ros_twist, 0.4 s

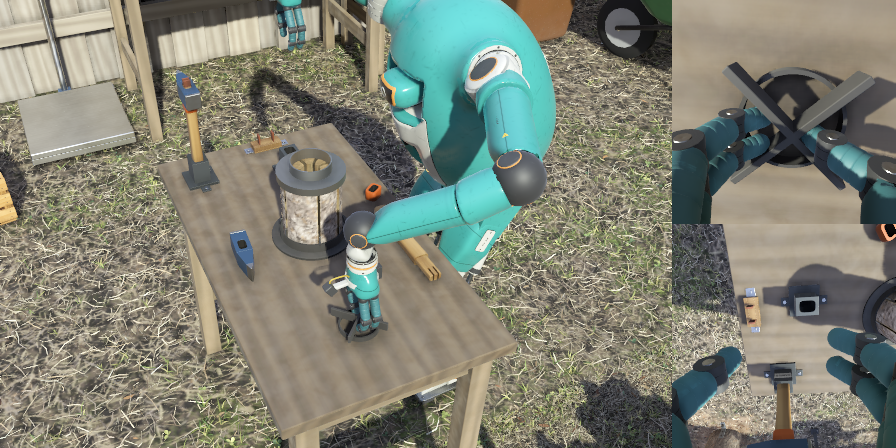R 326 -259 1076, 0 1 -100, 0 100 1, 63, tips 0 -40 146, 12 39 146, -12 39 146. L 434 389 758, 0 0 -100, 3 -100 0, 19, tips 0 19 145, 12 -16 146, -12 -18 146. Base. Camera 904 1344 1879, -31 -71 -63, -91 40 -1

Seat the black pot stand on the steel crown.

right_twist: {linear: {x: 0.000, y: 0.000, z: 0.000}, angular: {x: 0.00, y: 0.00, z: 0.00}}
right_gripper: {position: 0.063}
right_thumb: {thumb_x: 0.000, thumb_y: 0.000, thumb_z: 0.000}
right_index: {index_x: 0.000, index_y: 0.000, index_z: 0.000}
right_middle: {middle_x: 0.000, middle_y: 0.000, middle_z: 0.000}
left_twist: {linear: {x: 0.002, y: 0.000, z: 0.142}, angular: {x: 0.00, y: 0.00, z: 0.00}}
left_gripper: {position: 0.004}
left_thumb: {thumb_x: 0.000, thumb_y: -0.017, thumb_z: -0.011}
left_index: {index_x: 0.000, index_y: 0.012, index_z: -0.008}
left_middle: {middle_x: 0.000, middle_y: 0.015, middle_z: -0.007}
cmd_vel: {linear: {x: 0.000, y: 0.000}, angular: {z: 0.000}}
